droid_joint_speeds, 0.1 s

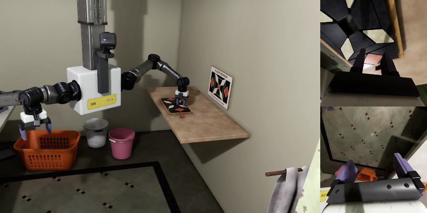R joints 154 84 -135 111 102 -106 26, 379 -493 1046, 0 0 -100, 0 -100 0, 94. L joints 64 119 -81 117 95 -73 116, 214 617 886, 0 0 -100, 89 46 0, 41. Torso joints 223. Base. Camera 1489 -775 1636, -68 62 -39, 66 75 6

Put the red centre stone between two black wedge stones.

[0.00, 0.00, 0.00, 0.00, 0.00, 0.00, 0.00, 0.00, -0.04, -0.20, 0.13, 0.08, -0.06, -0.08, -0.45, 0.56, 0.000, 0.000, 0.000, 0.00]
